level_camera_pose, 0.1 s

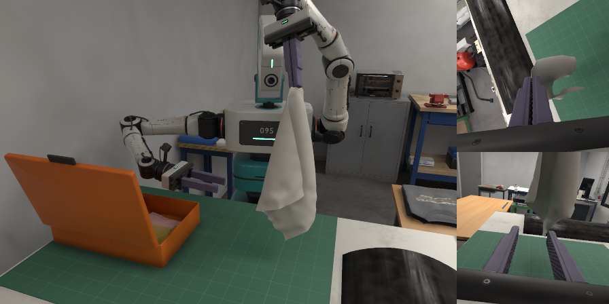R -38 451 937, 92 7 -38, -38 0 -93, 48. L 162 122 818, 5 87 -49, -77 34 53, 2. Base. Camera 629, 0 34 94, 100 1 0
R490613484592507462462500407048 L540531454505587451423534553002 B500500500

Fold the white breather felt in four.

L540530454505587451423534553004
